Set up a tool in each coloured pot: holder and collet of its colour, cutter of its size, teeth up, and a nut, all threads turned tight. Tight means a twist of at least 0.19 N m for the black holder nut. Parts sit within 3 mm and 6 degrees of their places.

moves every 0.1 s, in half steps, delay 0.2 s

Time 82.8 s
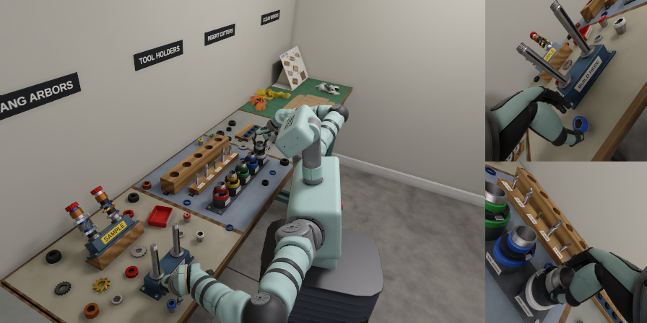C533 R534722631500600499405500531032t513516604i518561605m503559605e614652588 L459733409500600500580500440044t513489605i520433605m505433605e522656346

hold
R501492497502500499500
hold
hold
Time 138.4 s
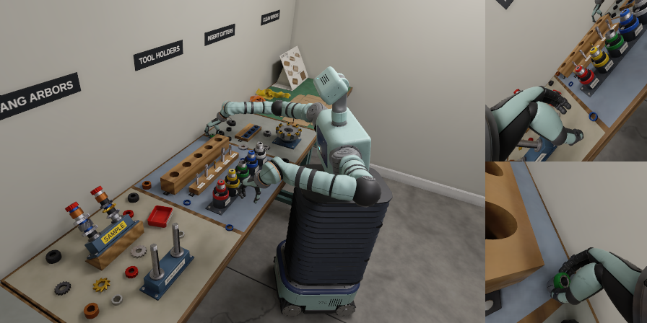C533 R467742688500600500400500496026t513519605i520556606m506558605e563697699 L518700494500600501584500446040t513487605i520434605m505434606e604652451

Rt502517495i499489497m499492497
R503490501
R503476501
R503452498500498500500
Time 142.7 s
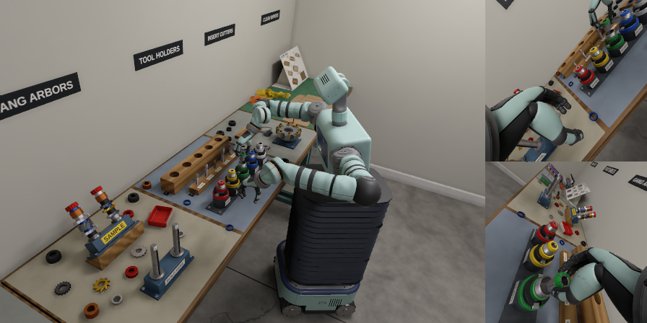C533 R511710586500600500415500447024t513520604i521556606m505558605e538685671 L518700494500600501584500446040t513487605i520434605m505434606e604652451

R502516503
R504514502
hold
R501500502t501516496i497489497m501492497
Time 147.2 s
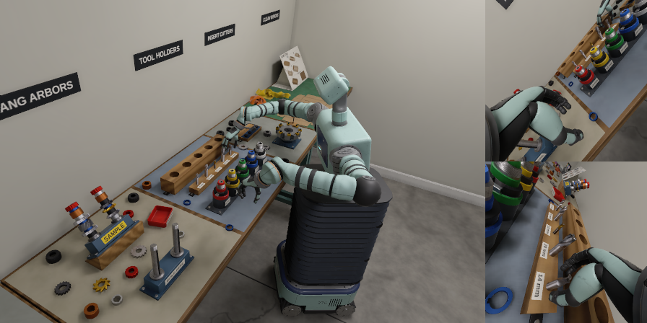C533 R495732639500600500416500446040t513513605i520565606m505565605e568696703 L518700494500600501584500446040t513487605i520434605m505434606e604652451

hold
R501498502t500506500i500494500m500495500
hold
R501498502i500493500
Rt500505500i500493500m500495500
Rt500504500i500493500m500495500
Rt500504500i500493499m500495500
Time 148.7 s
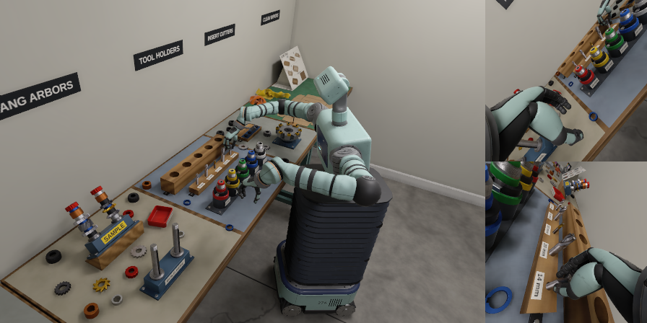C533 R495733639500600500416500446009t513527605i521547606m505550605e568696703 L518700494500600501584500446040t513487605i520434605m505434606e604652451

R503488501t501511497i498494498m500497498
R503476501t501513496i498493498m500495498
R502456499m500495497
R504436495
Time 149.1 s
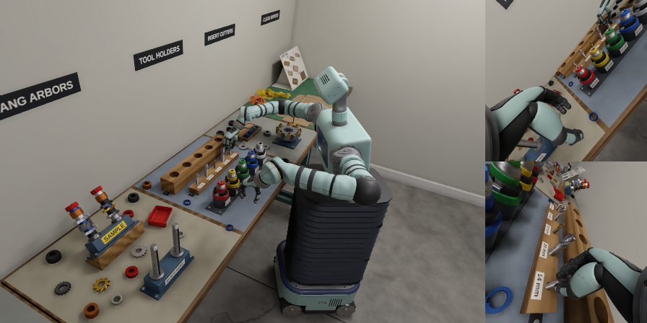C533 R495731639500600500415500447007t513528605i520546606m505549605e568694703 L518700494500600501584500446040t513487605i520434605m505434606e604652451

R510428478
R517430455
R521438435
R524448421
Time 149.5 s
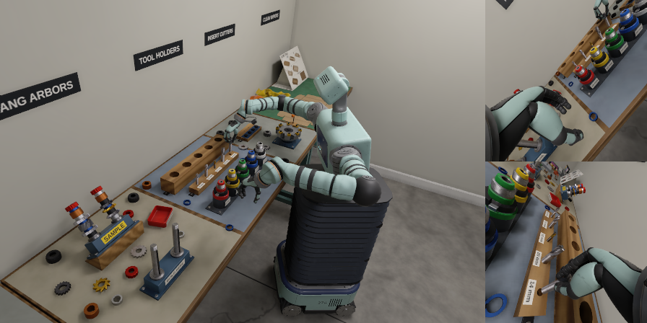C533 R496718636500600500415500447006t513529604i520545606m505549605e564687702 L518700494500600501584500446040t513487605i520434605m505434606e604652451

R528454412
R528454412
R529454414
R529454414e445480442
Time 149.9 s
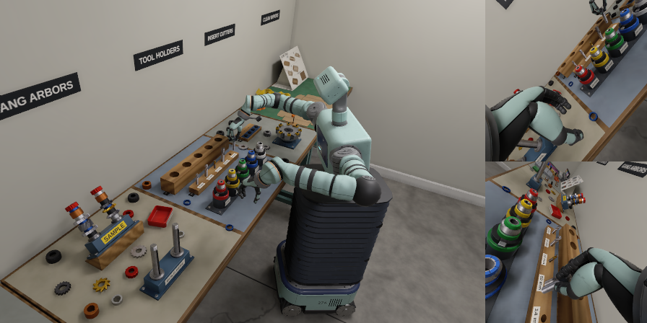C533 R501709620500600500415500447006t513529604i520545606m505549605e555684696 L518700494500600501584500446040t513487605i520434605m505434606e604652451

R529456414e447478434
R527458415500498500500
R527468425
R522486440
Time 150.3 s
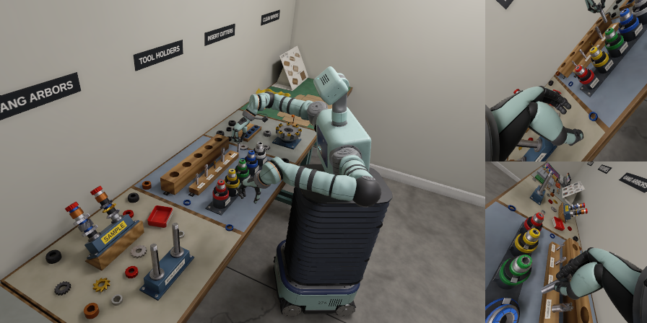C533 R507698599500600501416500446006t513529604i520545606m505549605e541676679 L518700494500600501584500446040t513487605i520434605m505434606e604652451

R514502461
R508514483
R505512497
hold
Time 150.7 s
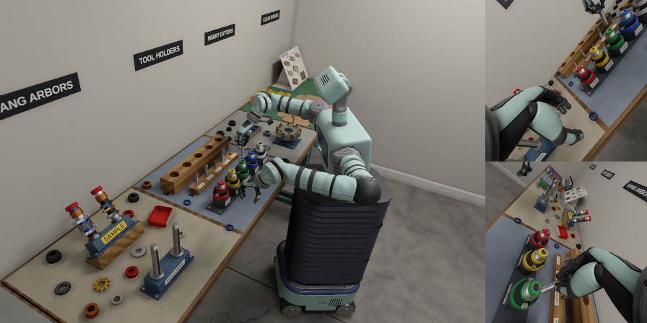C533 R511697586500600501416500446006t513529604i520545606m505549605e537674671 L518700494500600501584500446040t513487605i520434605m505434606e604652451

hold
hold
hold
R500500500496500498500
R498504501494500494500
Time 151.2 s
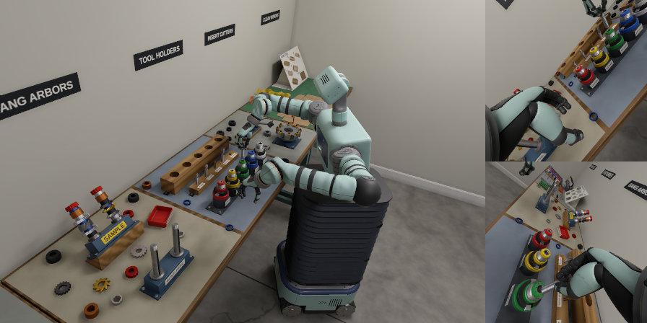C533 R511698586500600501416500446006t513529604i520545606m505549605e537675671 L518700494500600501584500446040t513487605i520434605m505434606e604652451

R498506501496500493500
R500506500497500495500
R502502499
hold
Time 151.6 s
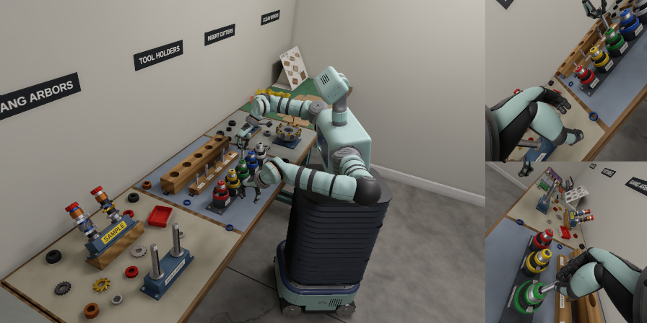C533 R511700586504600498416502446006t513529604i520545606m505549605e537677671 L518700494500600501584500446040t513487605i520434605m505434606e604652451

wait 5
R502496503
hold
hold
hold
R501498502
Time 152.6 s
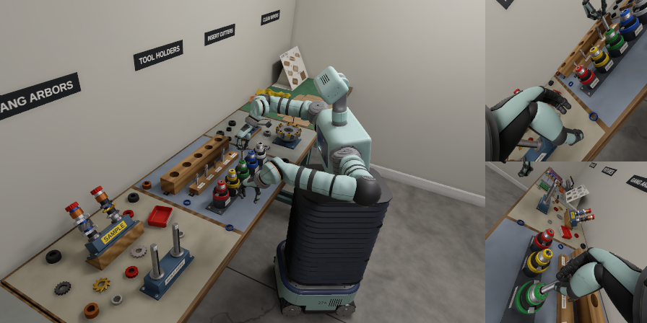C533 R511700586504600497416502446006t513529604i520545606m505549605e537677671 L518700494500600501584500446040t513487605i520434605m505434606e604652451

R501500502
R504502502
R504506502
R502506503
R504506502
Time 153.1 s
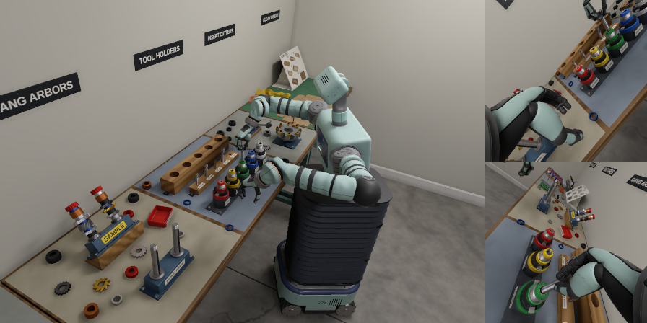C533 R511702586504600497416502446006t513529604i520545606m505549605e537678671 L518700494500600501584500446040t513487605i520434605m505434606e604652451

R504508502
R503508501
R503506501
R502506503
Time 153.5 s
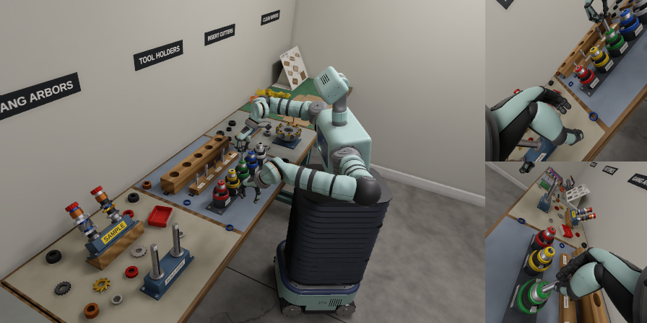C533 R511704586504600497416502446006t513529604i520545606m505549605e537680671 L518700494500600501584500446040t513487605i520434605m505434606e604652451

R502506503
R504506502
R504508502
R504508502t500511497i499494498m499494498
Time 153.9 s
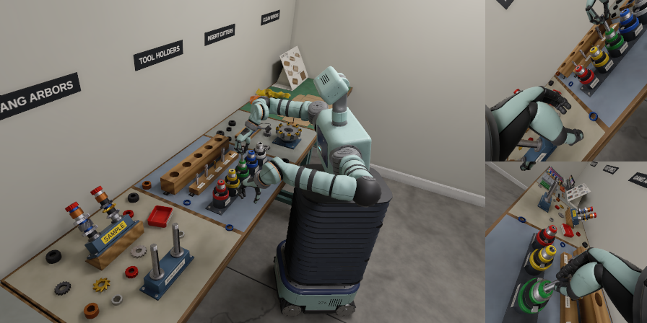C533 R511706586504600497416502446006t513529604i520545606m505549605e537681672 L518700494500600501584500446040t513487605i520434605m505434606e604652451

R504506502
R503506501
R501506502
R502506503
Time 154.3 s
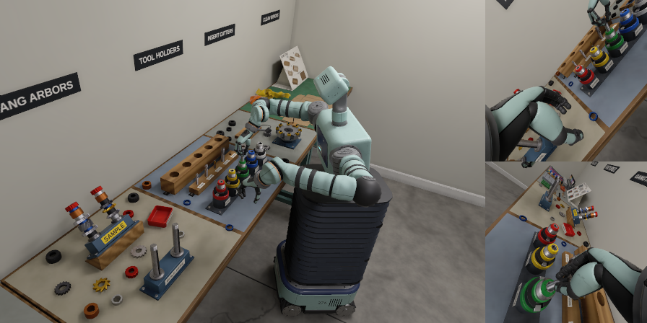C533 R511709586504600497416502446005t512529605i520545606m504549605e538683672 L518700494500600501584500446040t513487605i520434605m505434606e604652451

R504508502
R504508502e502518499
R502504503
hold
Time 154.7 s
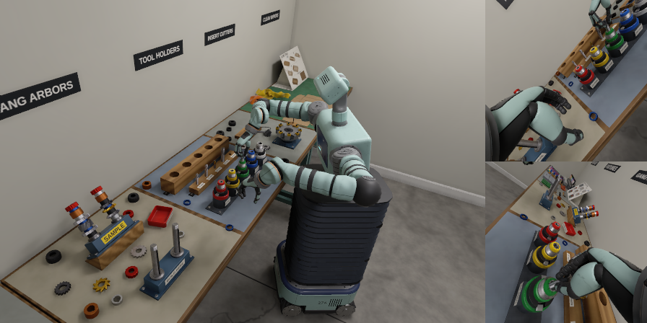C533 R511711586505600497416502446005t512529605i520544606m504549605e538684672 L518700494500600501584500446040t513487605i520434605m505434606e604652451

hold
hold
R503494501t500505499i500498499m500497499 L477504505500494500500t500494500i500505500m500506500
R503486501t500501500i500499500m500499500 L447512509500488500500
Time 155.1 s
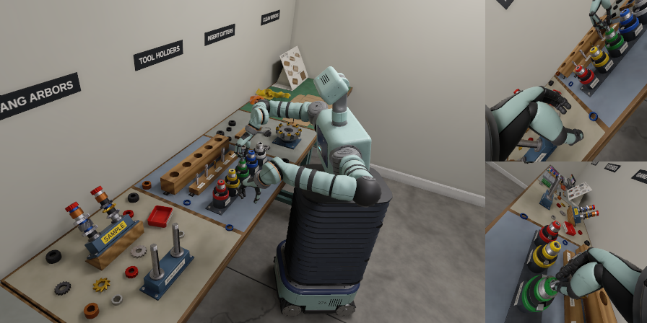C533 R511711586504600497416502446005t512529605i520544606m504549605e538685672 L518700494500600501584500446040t513487605i520434605m505434606e604652451

R501474502t500499500i500501500m500501500 L425518511500486500500t500494500e421516513
R500460504t500499500i500502500m500502500 L411522512498482501500t500499499i501500500m500501499e409518521
R501448513t500498500i500503500m500502500 L405524514498480501500t500495499i500502500m500503499e408522526
R502442527t500498500i500503500m500503500 L405524514498480501500t500499500m500502500e408524533
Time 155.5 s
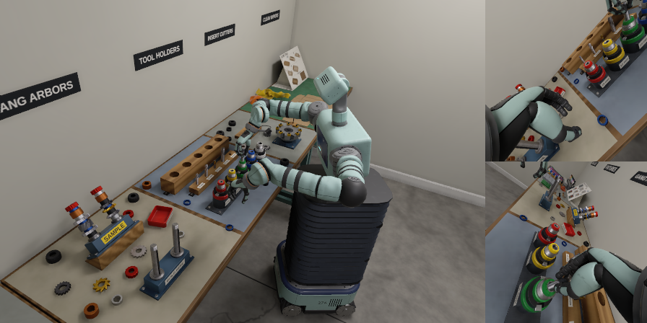C533 R511706586504600497416502446009t512527605i521545606m504550606e537682672 L502705496501600501589500455029t513481604i520439605m505440605e589655453

R501458556t500492500i500512500m500508500 L405524514499482503500t500498500i500501500m500501500e414522539
R498476584501500502500t501488499i500516499m500513499 L405522514499482503500t500492498i500504499m500504499
R498492600t501484499i500519499m501516499 L408522515498480504500t500499500i500501500m500501500
R497500605501500502500t500482500i499519500m501518500 L412522514498482504500t500494499i500503500m500503499
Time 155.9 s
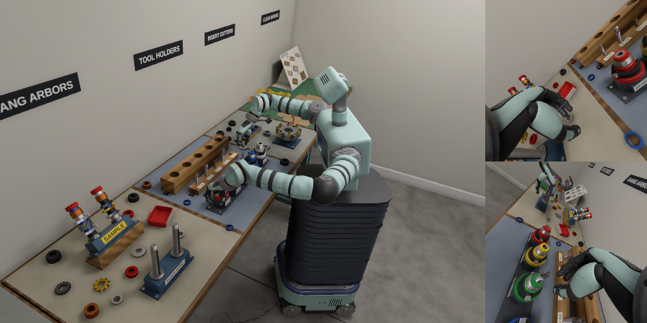C533 R511698597504600497416501446023t512521605i521555606m504558606e543676681 L481711498501600501595499468024t513478604i520441605m505442605e570660461

R497502605t500485500i499516500m501514500e567510574 L432516511498486501500t500505501i500499501m500498501
R497502605503500501500t500491500e570506567 L455512507498490501500
R499502604504500502500e576496561 L478504502499494503500
R499500604i500501500e578492553
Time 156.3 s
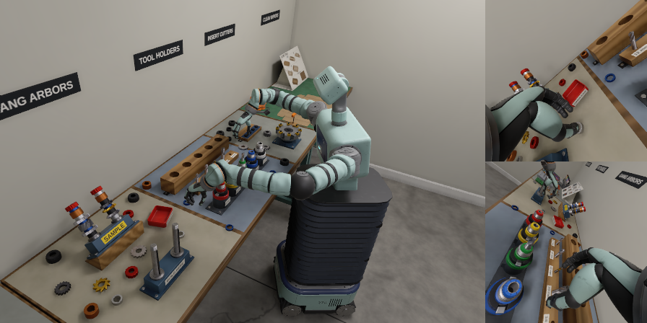C533 R510699618503600497416501446058t512504605i520574606m505575605e554677695 L466715501501600500597499477021t513476604i520442605m505443605e559664470

R499500604
R498504603503500501500
R495504602
R496502596503500501500 L500498500
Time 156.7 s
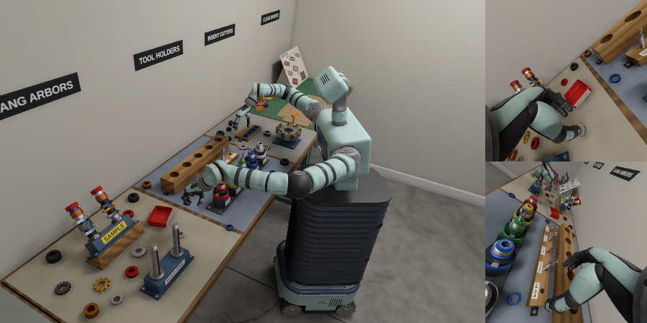C533 R509699644501600499416500446062t513502605i520577605m506577605e576673710 L464715501500600500598500479026t513480604i520442606m505441605e557665472

R498500577
R500500554502500503500
R502498527
hold
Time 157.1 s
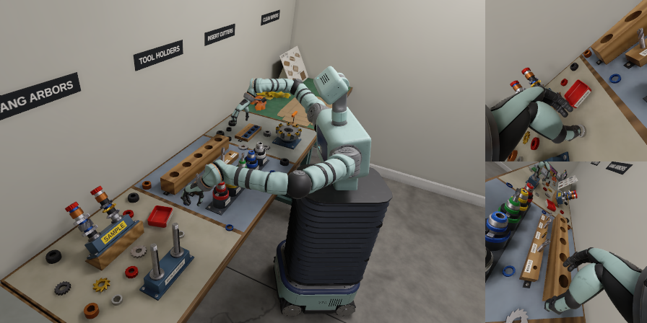C533 R507700661500600499416499445062t513502605i520577605m506577605e588667713 L464715501500600500598500479026t513480604i520442606m505441605e557665472

R503498501
hold
hold
hold
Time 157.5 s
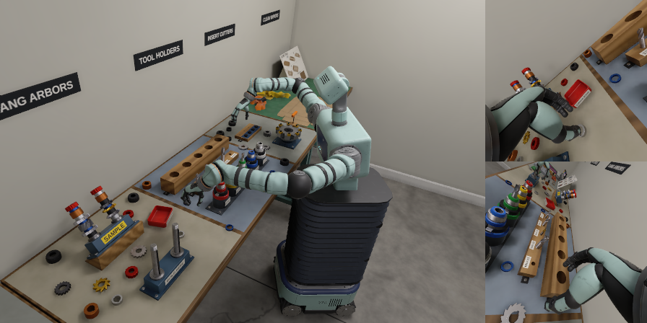C533 R507700662499600500416500446062t513502605i520577605m506577605e589667713 L464715501500600500598500479026t513480604i520442606m505441605e557665472

hold
R504496500
R506498499
hold
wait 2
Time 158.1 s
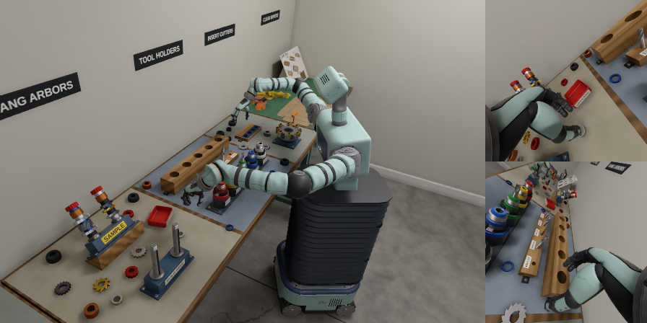C533 R508700662499600500416500446062t513502605i520577605m506577605e589666713 L464715501500600500598500479026t513480604i520442606m505441605e557665472

B499497495
B496490482
B491480465
B487472450
B485467442
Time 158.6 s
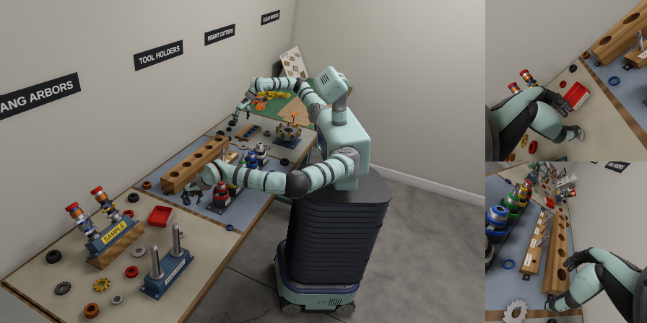C533 R511700668500600501414500449062t513502605i520577605m506577605e598666720 L462716509500600501597500475026t513480604i520442606m505441605e552665481

B484467442
B486471449
B490479462
R499492487502502499500 B495489479
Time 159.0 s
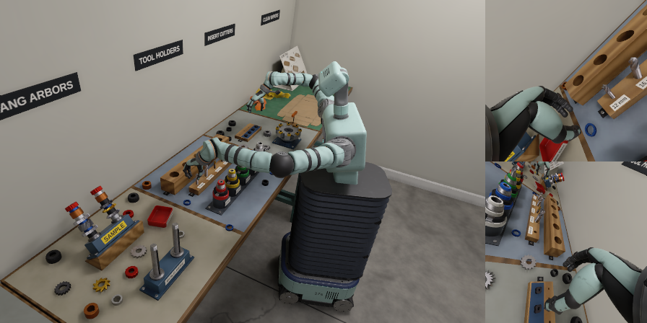C533 R535701704499600500407499464062t513502605i520577605m506577605e628666738 L459715556500600500591500459026t513480604i520442606m505441605e543665510

hold
hold
hold
R505498504
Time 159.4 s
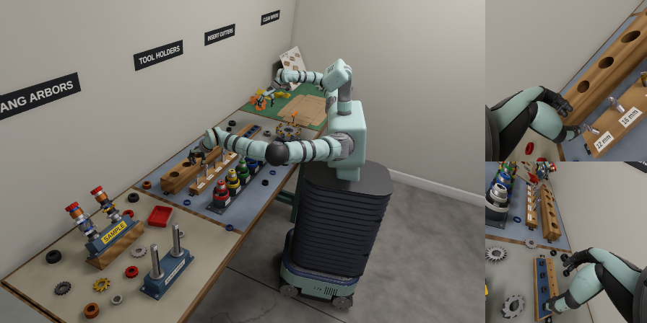C533 R543700712500600500405500470062t513502605i520577605m506577605e635666741 L459715568500600500589500454026t513480604i520441606m505441605e541665516

hold
hold
hold
hold
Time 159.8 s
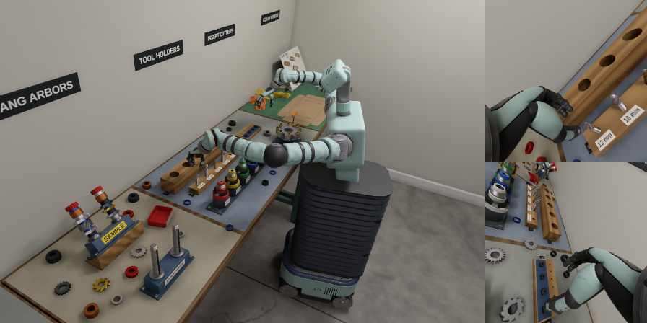C533 R543700712500600500405500470062t513502605i520577605m506577605e635666741 L459715568500600500589500454026t513480604i520441606m505441605e541665516

hold
hold
hold
hold
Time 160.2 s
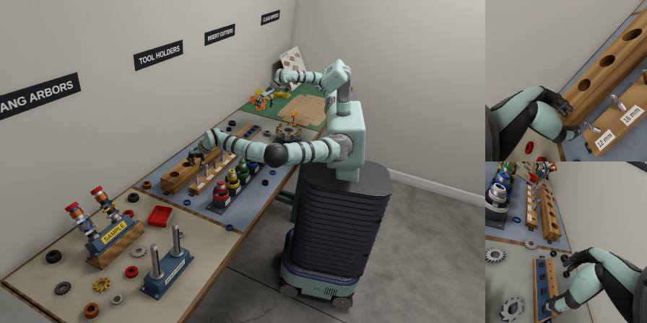C533 R543700712500600500405500470062t513502605i520577605m506577605e635666741 L459715568500600500589500454026t513480604i520441606m505441605e541665516

hold
hold
L502520499
L501546502
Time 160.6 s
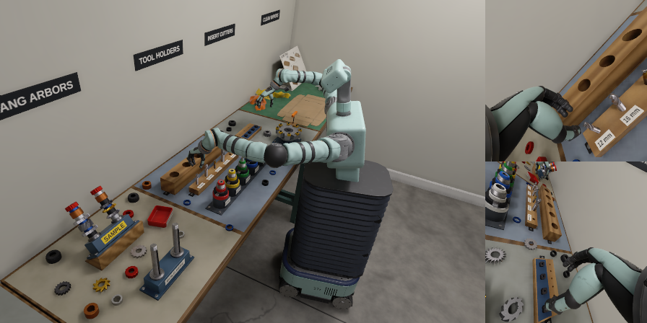C533 R543700712500600500405500470062t513502605i520577605m506577605e635666741 L459715568500600500589500454026t513480604i520441606m505441605e541665516

L500558500
L502560499
L503548501
L503532501
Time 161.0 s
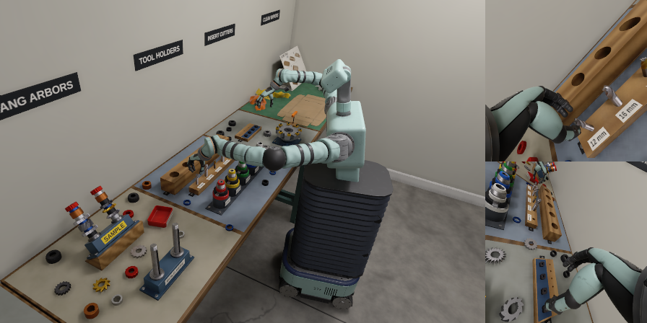C533 R543700712500600500405500470062t513502605i520577605m506577605e635666741 L459726568500600500589500454026t513480604i520441606m505441605e540669517

L503516498
L502502499
hold
hold
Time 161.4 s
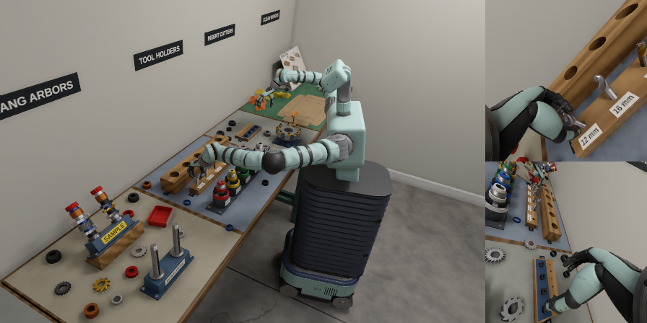C533 R543700712500600500405500470062t513502605i520577605m506577605e635666741 L459732568500600500589500454026t513480604i520441606m505441605e540673517

hold
Lt500496500i500506500m500505500
hold
Li500506500m500505500
Lt500496501i500506500m500505500
Li500506500m500505500
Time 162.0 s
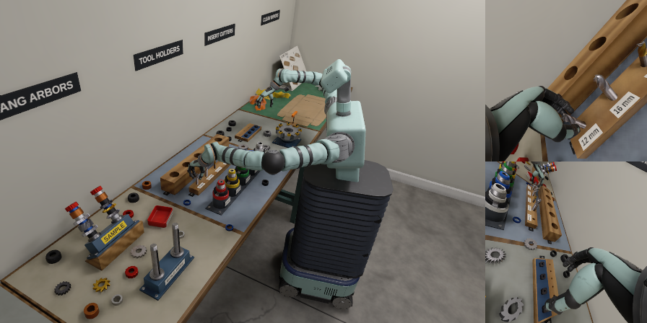C533 R543700712500600500405500470062t513502605i520577605m506577605e635666741 L459732568500600500589500454019t513477604i520446606m505445605e540673517

Lt500496500i500506500m500505500
Lt500494500i500507500m500505500
Lt499494500i500506500m500505500
Lt500496500i500505499m500506500
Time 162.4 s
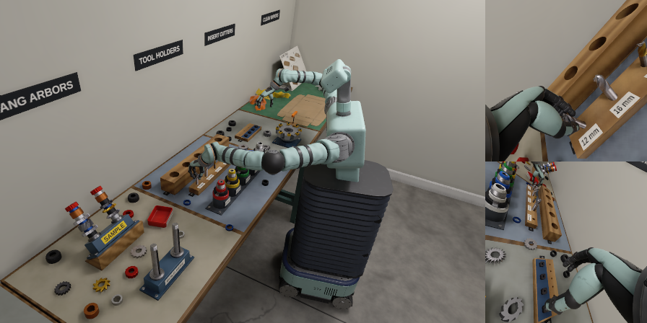C533 R543700712500600500405500470062t513502605i520577605m506577605e635666741 L459732568500600500589500454008t513473605i520453606m505452606e540673517

Lt500496498m500502498
Lt501491496i499504498m500503497
Lt501487495i498505498m500504497
Lm500505497
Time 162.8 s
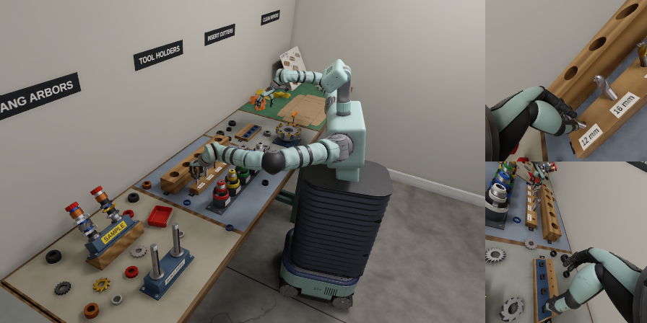C533 R543700712500600500405500470062t513502605i520577605m506577605e635666741 L459732568500600500589500454004t513472605i521457606m505453605e540673517

Lm500506497
L503490498
L503480498
L504460500
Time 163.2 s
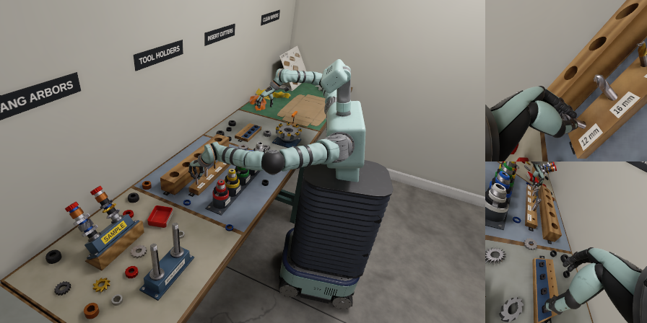C533 R543700712500600500405500470062t513502605i520577605m506577605e635666741 L459732568500600500589500454003t513470604i520456606m506453605e540673517

L506440501
L520428497
L541424494e522456470
L561430493e531454459
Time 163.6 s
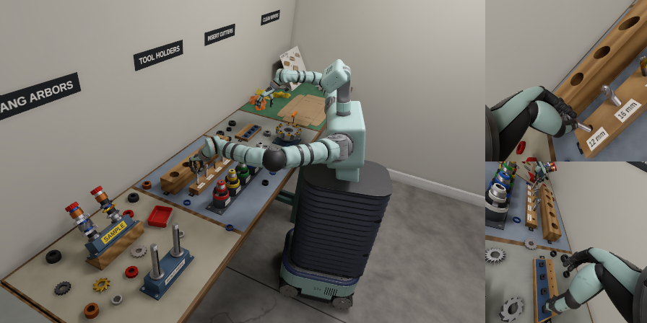C533 R543700712500600500405500470062t513502605i520577605m506577605e635666741 L459723568500600500589500454003t513470604i520456606m506453605e540670516

L576438490e538454455
L583442489
L587448489
L585448490
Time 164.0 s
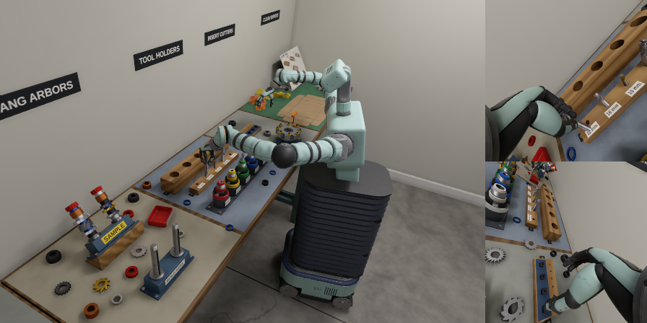C533 R543700712500600500405500470062t513502605i520577605m506577605e635666741 L473708567499600500589501454003t513470604i520456606m506453605e548659507

L585448490
L577460492
L566478492
L548494494
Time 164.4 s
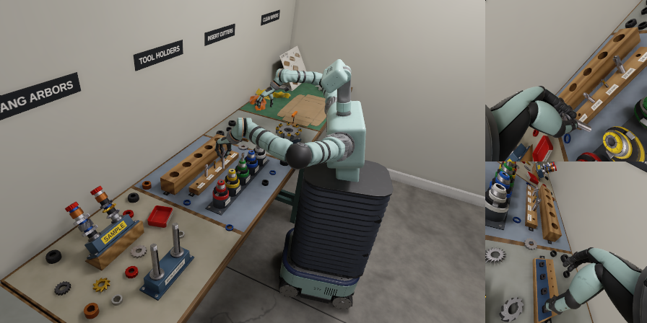C533 R543700712500600500405500470062t513502605i520577605m506577605e635666741 L493697564499600500589501454003t513470604i520456606m506453605e561652495

L526510496
L511514498
hold
hold
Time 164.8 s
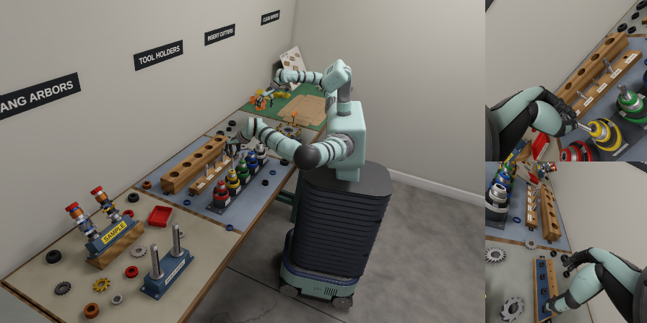C533 R543700712500600500405500470062t513502605i520577605m506577605e635666741 L500698564500600500589500454003t513470604i520456606m506453605e565651493

hold
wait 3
Lt502489497m499507497
hold
L503500501501500502500
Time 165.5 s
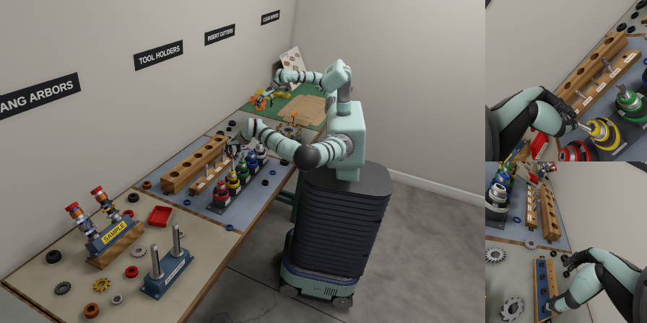C533 R543700712500600500405500470062t513502605i520577605m506577605e635666741 L500699564500600500589500454003t513470604i520456606m506453605e565651493

L501504502505500504500
L501506502505500504500
L503506501504500502500
hold
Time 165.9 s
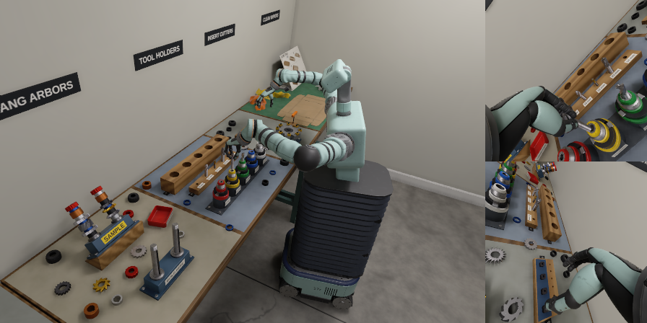C533 R543700712500600500405500470062t513502605i520577605m506577605e635666741 L499700564498600502589503454003t514470604i520456606m505453605e565652492

L503498501501500502500
hold
hold
hold
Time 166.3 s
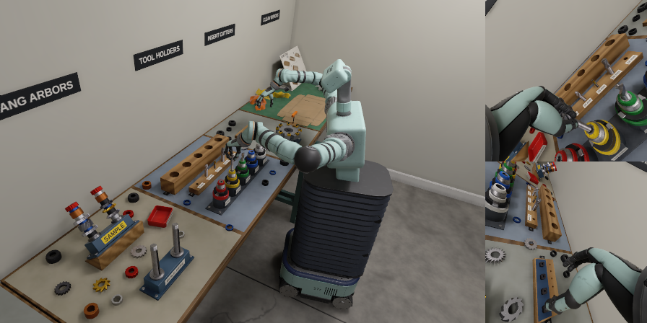C533 R543700712500600500405500470062t513502605i520577605m506577605e635666741 L500701564497600504589504454003t514470604i520456606m505453605e565652492

L502498499
L502500499
L502504499
L502506499t500490496m500506497
L502508499
